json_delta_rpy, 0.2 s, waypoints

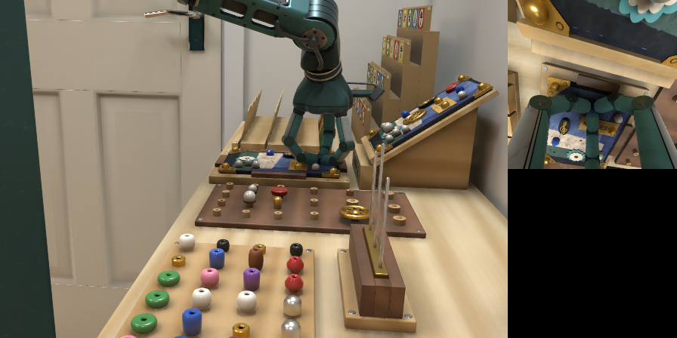R 376 -37 10, 0 0 -100, -73 -68 0, 8, tips 0 -12 135, 11 6 136, -11 6 135. Base. Camera -110 -777 248, 42 86 -27, 90 -44 2

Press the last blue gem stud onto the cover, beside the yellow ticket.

{"arm": {"position": {"x": -2.8, "y": 0.2, "z": -12.0}, "rotation": {"roll": 0.0, "pitch": 0.3, "yaw": 0.1}, "grip": 0.00, "thumb": {"thumb_x": 0.0, "thumb_y": 16.6, "thumb_z": -12.6}, "index": {"index_x": -22.0, "index_y": -14.0, "index_z": -21.8}, "middle": {"middle_x": 21.1, "middle_y": -13.0, "middle_z": -19.8}}}
